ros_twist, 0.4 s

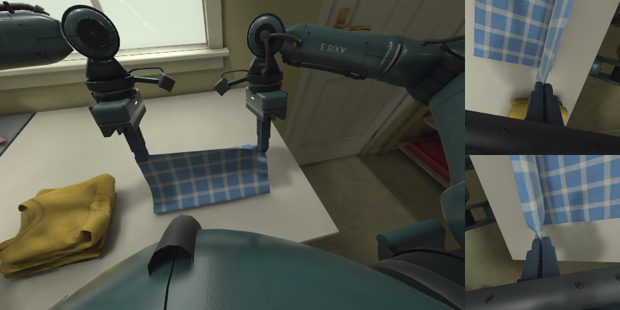R 378 -159 933, -31 1 -95, 95 0 -31, 3. L 390 107 950, -26 0 -97, -97 1 26, 2. Base. Head -14 49. Camera 105 -19 1229, 64 -16 -75, -24 -97 0

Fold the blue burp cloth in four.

right_twist: {linear: {x: 0.095, y: -0.003, z: -0.046}, angular: {x: 0.00, y: 0.31, z: 0.00}}
right_gripper: {position: 0.006}
left_twist: {linear: {x: 0.105, y: -0.001, z: -0.053}, angular: {x: -0.01, y: 0.25, z: 0.00}}
left_gripper: {position: 0.000}
cmd_vel: {linear: {x: 0.000, y: 0.000}, angular: {z: 0.000}}
head: {pan: 0.00, tilt: 0.00}
